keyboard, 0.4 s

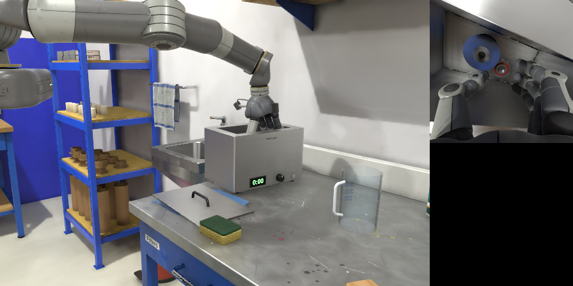R 160 273 1172, 9 99 7, 66 -11 75, 52, tips 0 -39 176, 30 36 178, 0 37 179, -30 37 178. Camera 1179, 0 22 98, 100 0 0

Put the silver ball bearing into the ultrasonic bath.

> r73 w1
